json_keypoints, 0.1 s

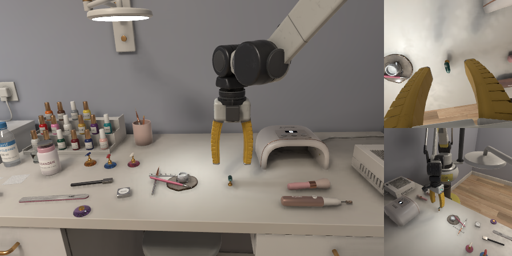R 631 -127 69, 0 0 -100, -71 -70 0, 61. Camera 210 339 379, 74 -59 -32, -64 -77 -5
{"arm": {"points": [631.1, -127.7, 189.0, 660.0, -99.3, 69.1, 602.6, -155.7, 68.9]}}

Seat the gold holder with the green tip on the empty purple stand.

{"arm": {"points": [631.1, -127.7, 169.0, 659.9, -99.4, 49.1, 602.8, -155.6, 48.9]}}
